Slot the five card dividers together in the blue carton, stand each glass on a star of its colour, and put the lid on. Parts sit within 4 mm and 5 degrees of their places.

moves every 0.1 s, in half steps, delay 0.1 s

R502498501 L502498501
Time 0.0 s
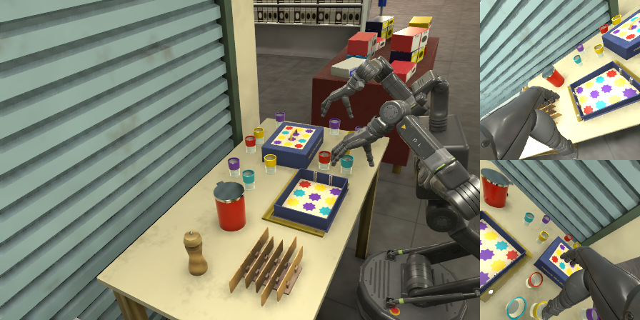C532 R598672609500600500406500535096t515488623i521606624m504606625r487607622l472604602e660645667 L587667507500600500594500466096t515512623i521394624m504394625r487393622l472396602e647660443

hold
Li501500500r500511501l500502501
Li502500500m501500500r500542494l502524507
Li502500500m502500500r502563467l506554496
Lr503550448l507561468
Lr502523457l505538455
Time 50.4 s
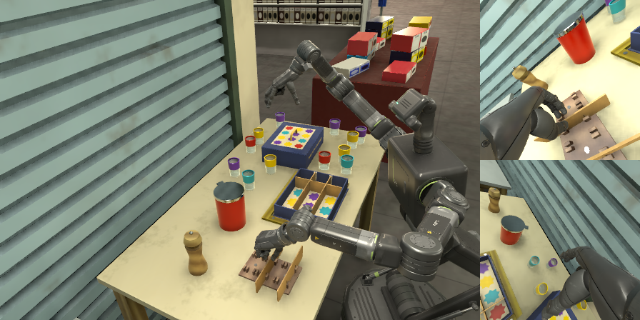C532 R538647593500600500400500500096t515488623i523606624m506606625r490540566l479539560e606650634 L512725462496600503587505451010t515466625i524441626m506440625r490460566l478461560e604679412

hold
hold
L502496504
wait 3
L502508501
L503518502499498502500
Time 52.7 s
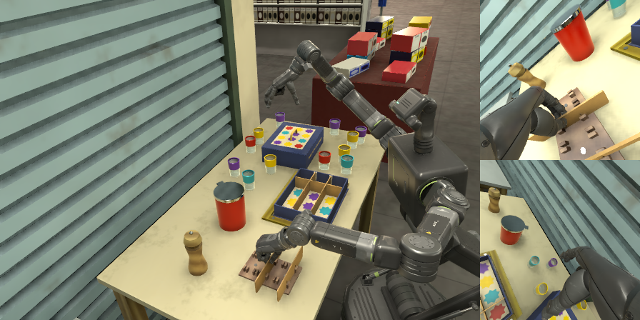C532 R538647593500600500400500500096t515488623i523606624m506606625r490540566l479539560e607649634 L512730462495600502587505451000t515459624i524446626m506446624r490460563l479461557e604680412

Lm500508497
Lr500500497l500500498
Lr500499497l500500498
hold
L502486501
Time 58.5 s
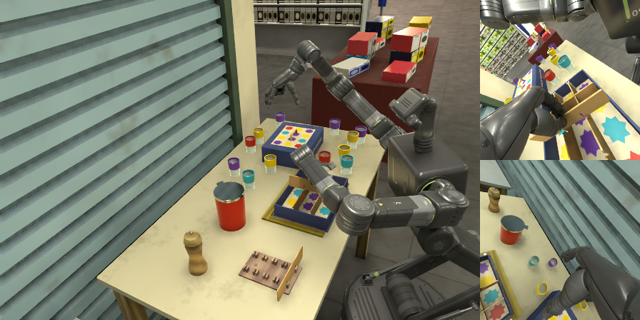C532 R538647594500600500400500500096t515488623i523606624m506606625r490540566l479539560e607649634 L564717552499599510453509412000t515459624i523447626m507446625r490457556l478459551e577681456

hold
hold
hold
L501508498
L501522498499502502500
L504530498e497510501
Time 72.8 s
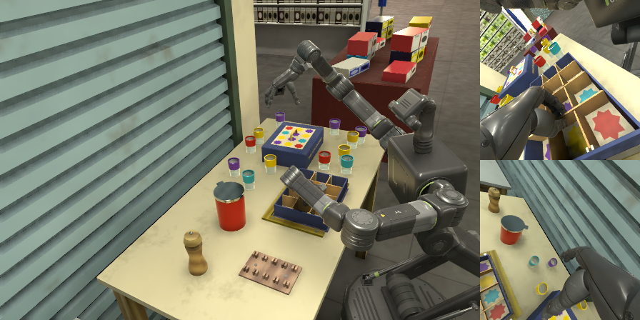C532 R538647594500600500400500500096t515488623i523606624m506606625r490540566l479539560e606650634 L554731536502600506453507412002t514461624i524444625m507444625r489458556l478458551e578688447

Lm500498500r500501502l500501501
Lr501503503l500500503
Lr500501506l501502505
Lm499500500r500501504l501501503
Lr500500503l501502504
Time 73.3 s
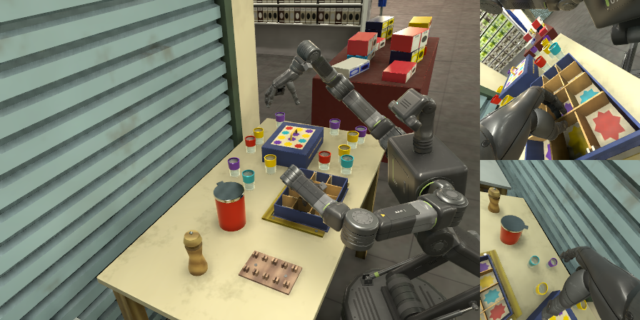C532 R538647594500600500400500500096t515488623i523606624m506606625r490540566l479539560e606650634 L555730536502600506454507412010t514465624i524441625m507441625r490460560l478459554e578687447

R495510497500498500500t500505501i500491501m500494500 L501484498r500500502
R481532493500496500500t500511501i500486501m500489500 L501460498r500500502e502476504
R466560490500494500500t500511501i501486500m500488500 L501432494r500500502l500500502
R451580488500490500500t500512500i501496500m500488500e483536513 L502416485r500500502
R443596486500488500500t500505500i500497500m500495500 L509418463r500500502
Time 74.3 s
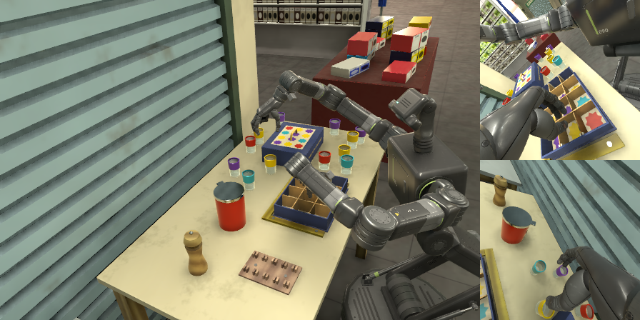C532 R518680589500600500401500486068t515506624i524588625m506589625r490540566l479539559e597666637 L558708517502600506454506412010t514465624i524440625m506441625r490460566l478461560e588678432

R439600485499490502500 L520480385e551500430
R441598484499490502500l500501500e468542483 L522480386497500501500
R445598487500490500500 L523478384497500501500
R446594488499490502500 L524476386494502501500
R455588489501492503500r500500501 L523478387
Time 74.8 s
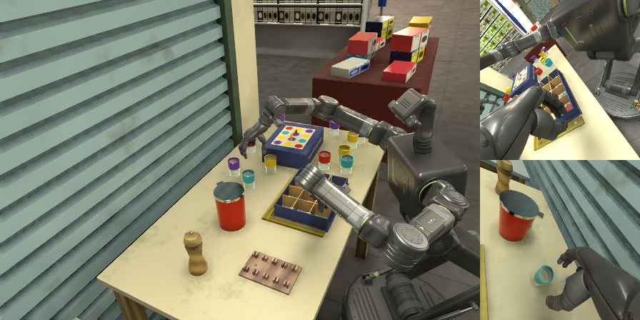C532 R503704586501600500403501478069t515505624i524588625m506589625r490540566l478539559e590677632 L562703489501600504454504411010t514465624i524441625m506441625r490460566l478461560e601679415

R468568494501492503500 L521478388
R483544497 L520478390497500501500e552504459
L521478395e546500468
L519482413496500500500e536500476
R502496501500500500500 L513486437
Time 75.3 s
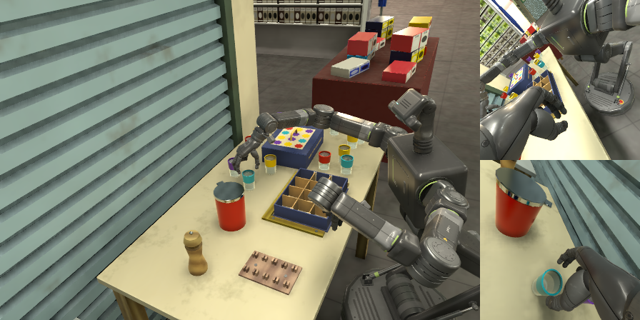C532 R497717584500600500404500473069t515505624i524588625m506589625r490540566l478539559e588683631 L567698462500600502453502412010t514465624i524441625m506441625r490460566l478461560e614680405

L507492467
L503496488
hold
L502498501499500502500
hold
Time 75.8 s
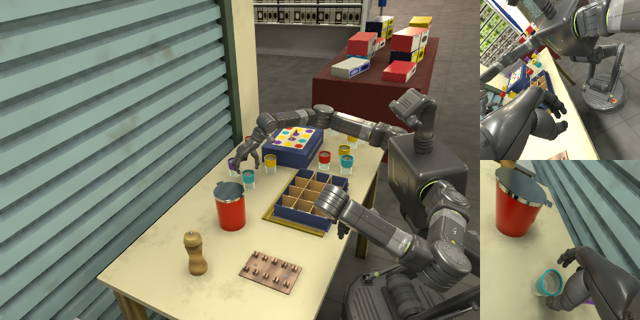C532 R497717584500600500404500473069t515505624i524588625m506589625r490540566l478539559e587683630 L568697455501600501453501412010t514465624i524441625m506441625r490460566l478461560e615680404

hold
hold
hold
L502498504
L503498507
hold
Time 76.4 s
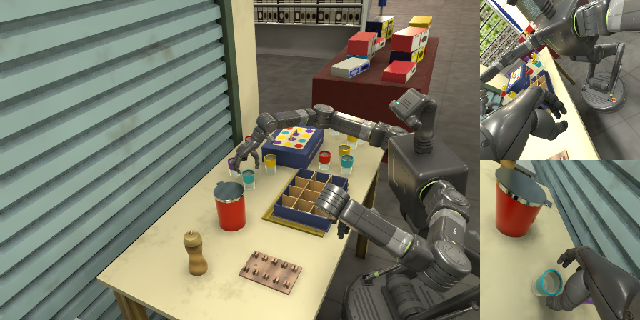C532 R497717584500600500404500473069t515505624i524588625m506589625r490540566l478539559e587683630 L568697455500600500453500412010t514465624i524441625m506441625r490460566l478461560e615680404

hold
hold
R505514503
R504530505498498499500t500503500i500497500m500497500
R504540505t500505500i500495500m500495500
R502532504t500505500i500495500m500495500
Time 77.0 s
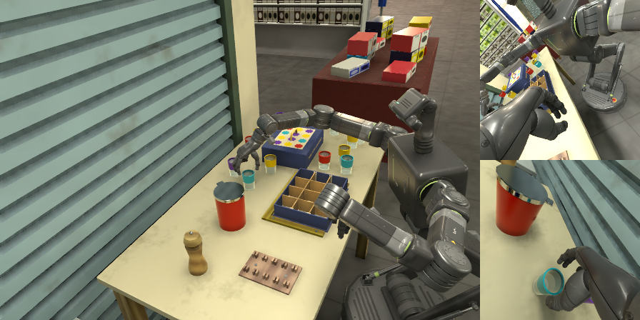C532 R497720585500600500404500473068t515505624i524588625m506588625r490540566l478539559e588684631 L568697456500600500453500412010t514465624i524441625m506441625r490460566l478461560e615680404

R502520501t500505500i500495500m500495500
R503508499t500504500i500495500m500495500
Rt500504500i500495500m500495500
Rt500504500i500495500m500495500
R502498501t500499500i500499500m500498500
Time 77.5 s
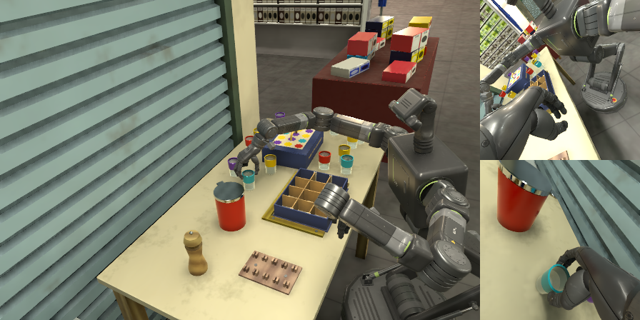C532 R498725585500600500404500472053t515512624i524580625m506580625r490540566l478539559e588686632 L568697456500600500453500412010t514465624i524441625m506441625r490460566l478461560e615680404

Rt500504500i500499500r500500499
Rt500509499i500497499m500497499r500500497l501500498
R503484502t501513499i499495500m500495499e501486498
R506456501499502502500r500500497l501500497
R517428496501502503500t501513499i499493500m500493499r500500497 L502496501
R534412491r500500497l501500498
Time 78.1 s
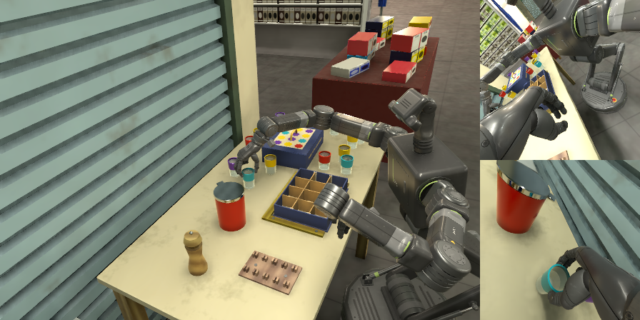C532 R498721585500600500404500473050t515514624i523579626m506579626r490540563l479540557e588684632 L568697456500600500453500412010t514465624i524441625m506441625r490460566l478461560e615680404

R559416485i500492499r500500497l500500498
R584430479r500500497l500500498
R604452473e540474542
R615474468i499493499r500501497l500501498e540480542 Le500496500
R620490467e539488539
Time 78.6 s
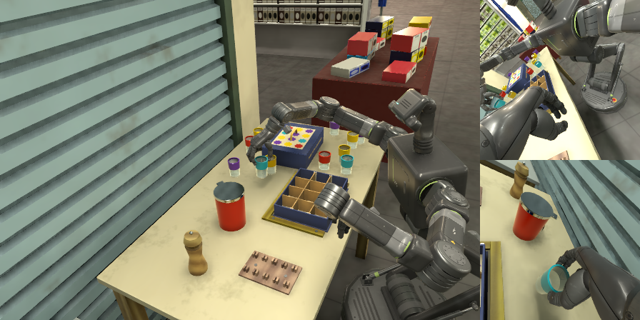C532 R516705580499600500404499473050t515513625i524578626m506578626r490540559l479540554e594677638 L568697456500600500453500412010t514465624i524440625m506441625r490460566l478461560e615680405

R621494465e539492536
R623502466i499494499r500501499l500501498e535494531
R620504467e527494521
R601508471e519496514
R578514478t500513498r499501499e513500510 L502498501
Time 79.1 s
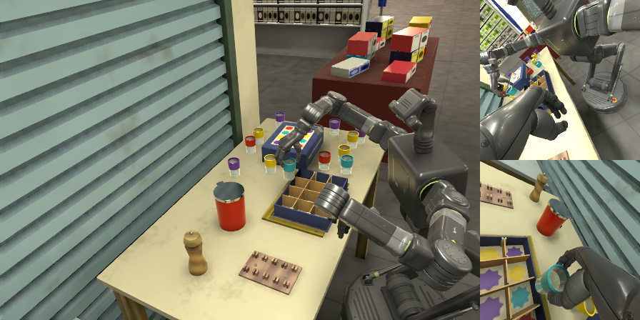C532 R544705571499600500404499473050t515513625i524578625m506578626r490541557l478541551e603674646 L568697456500600500453500412010t514465624i524441625m506441625r490460566l478461560e615680405

R548516488e507502507
hold
R507500500
hold
hold
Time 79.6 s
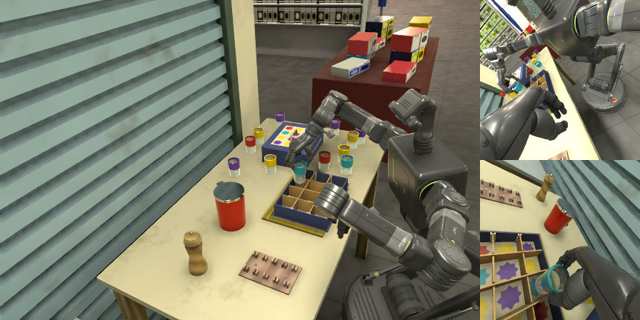C532 R552707569499600500404499473050t515513624i524578625m506578626r490542556l478541551e606674648 L568697456500600500453500412010t514465624i524440625m506441625r490460566l478461560e615680405

R501518498
R501538498502500501500
R500554500
R502556501
R502550501
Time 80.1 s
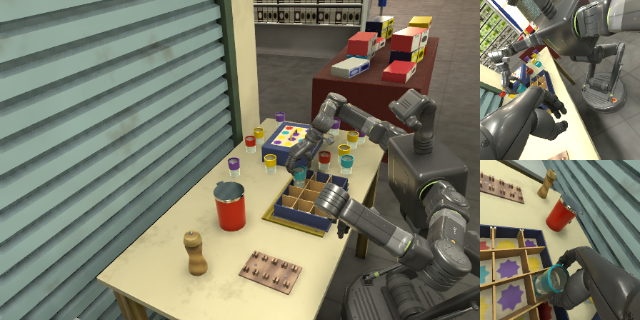C532 R552715568499600501404500473050t515513624i524578625m506578626r490542556l478541551e605677648 L568697456500600500453500412010t514465624i524441625m506441625r490460566l478461560e615680405

R503540502
R502526501
R503516499
hold
R502500501
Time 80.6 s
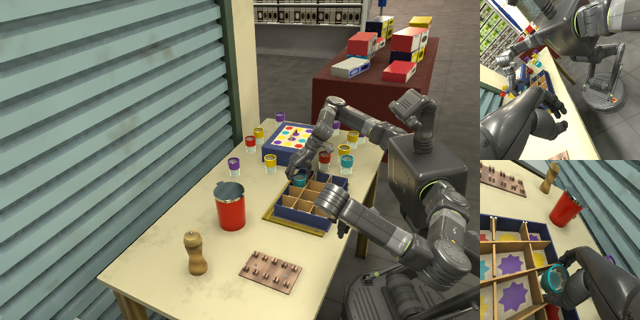C532 R552723568499600501404499473050t515513624i524578625m506578626r490542556l478541551e604682649 L568697456500600500453500412010t514465624i524441625m506441625r490460566l478461560e615680405

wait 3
R503500499t500506499i500497499m500497499
Rt500499500i500499500m500499500
Ri500501500m500501500
Rt500499500i500502500m500502500
Rt500499500i500503500m500503500
Rt500498500i500503500m500503500
Rt500496500i500505500m500506500r500500503l500499503
R501496503t500497500m500504500r500499504
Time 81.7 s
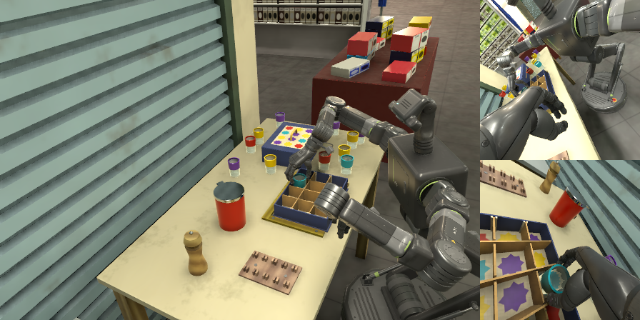C532 R552724568499600501404499473057t515510624i524582625m506582626r490542556l478541551e604682649 L568697456500600500453500412010t514465624i524441625m506441625r490460566l478461560e615680405

R496476514500502500500r500498507l501498506e508488503
R489454529500504500500e516480508
R474448557499512502500r500500504l500500503e527486517
R461460582500520500500i500501500m500501499r500500502l500500502e532496525
R450476599500524500500r500500502
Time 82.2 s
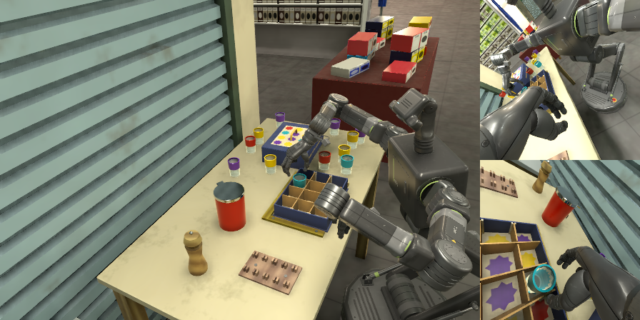C532 R547716578499600501402499480063t515508624i524585625m506585625r490540564l478540558e609680652 L568697455500600500453500412010t514465624i524440625m506441625r490460566l478461560e615680405

R449486605500524500500m500501500
R448496606500524500500r500500501l501500501
R448496606499524502500t500499500i500501500m500501500
R447498604500524500500
R449498605500524500500e512502507
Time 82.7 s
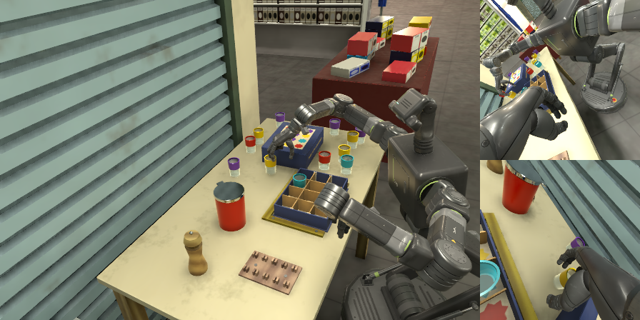C532 R535714601500600500400500499064t515507624i524586625m506587625r490540566l479539559e615682656 L568697456500600500453500412010t514465624i524441625m506441625r490460566l478461560e615680405

R449498605500524500500
R449498605501524503500t500499500i500501500m500501500
R447498604501524503500
R446498605500524500500
R447498604500524500500
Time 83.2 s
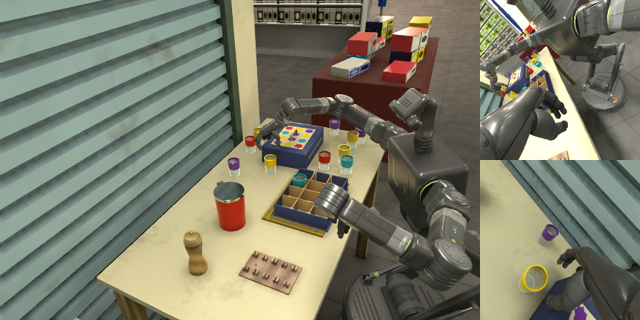C532 R522715627500600500402500519066t515506624i524587625m506588625r490540566l479539559e616683657 L568697456500600500453500412010t514465624i524441625m506441625r490460566l478461560e615680405

R448498602500524500500t500499500e476494485
R448498602502522501500e474494481
R447496604502520501500i500501500m500501500e462492474
R449500600502520501500e456494468
R451504597502520501500t500499500
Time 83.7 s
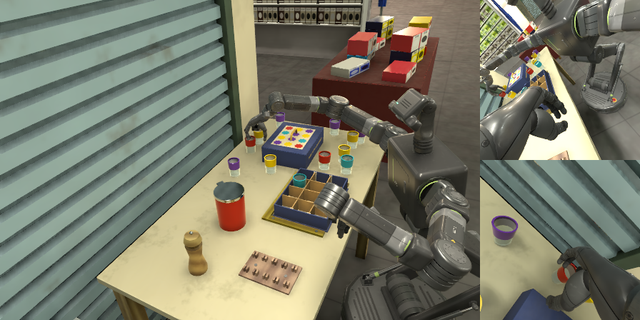C532 R509715652501600500407501537068t515506624i524588625m506588625r490540566l479539559e610683653 L568697456500600500453500412010t514465624i524440625m506441625r490460566l478461560e615680405

R461510577501518503500
R472514553501516503500
R486510526502512501500
hold
hold
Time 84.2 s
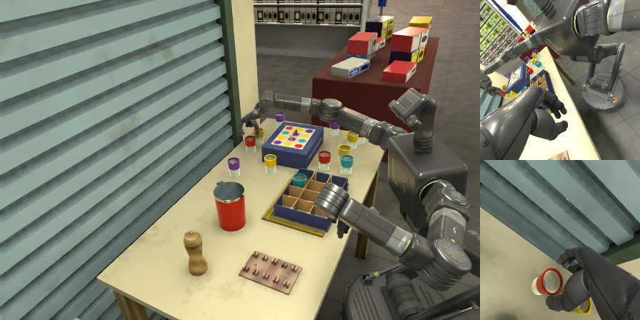C532 R502718667501600500413501549069t515505624i524588625m506588625r490540566l479539559e600683645 L568697456500600500453500412010t514465624i524441625m506441625r490460566l478461560e615680404

hold
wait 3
R500496496
hold
hold
hold
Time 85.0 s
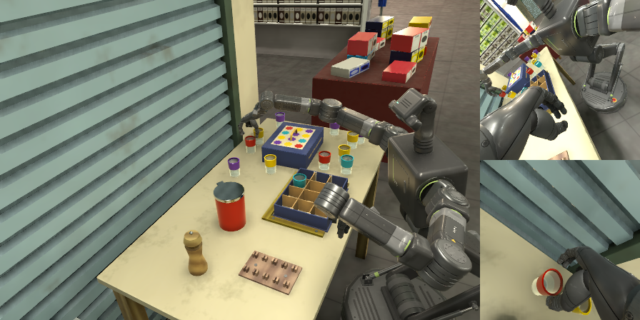C532 R501718667500600500413500549069t515505624i524588625m506588625r490540566l479539559e600683645 L568697456500600500453500412010t514465624i524441625m506441625r490460566l478461560e615680404

R504512500
R506528501499500502500t500504500i500497500m500497500
R506536501t500506500i500495500m500495500
R504530500i500494500
R503518499t500505500i500495500m500495500
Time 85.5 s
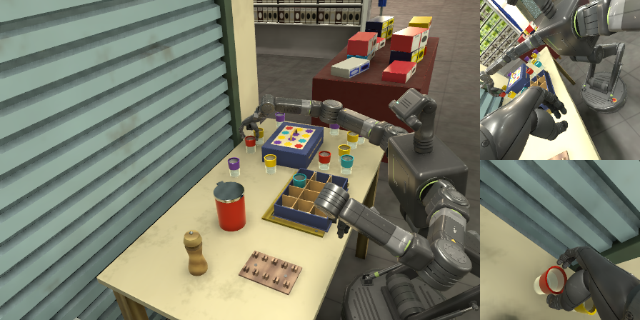C532 R502724667500600500413500549059t515510624i524584625m506584625r490540566l479539559e601686647 L568697456500600500453500412010t514465624i524441625m506441625r490460566l478461560e615680404

R501508498t500504500i500495500m500495500
Rt500504500i500495500m500495500
Rt500504500i500495500m500495500
Rt500501500i500499500m500499500
Rt501506500i499498500m500499500r500500499
Rt501511499i499496500m500497499r500500497l500500497
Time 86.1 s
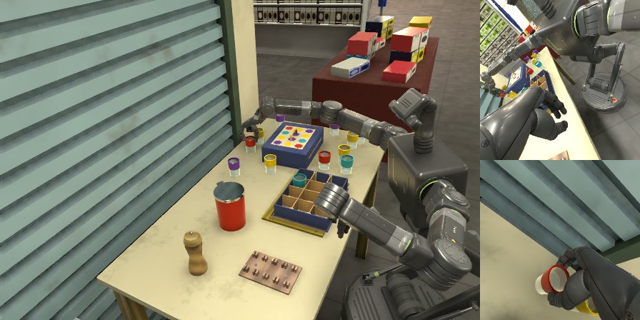C532 R502725667500600500413500549052t515512624i524579625m506579625r490540566l479539559e602686647 L568697456500600500453500412010t514465624i524441625m506441625r490460566l478461560e615680404

Rt501513499m500495499
Rt501513499i500493499m500494499r500500497l501500497
R503498502m500493499r500500497l501501498
Rl501501498
Rm500494499r500500497l500500498
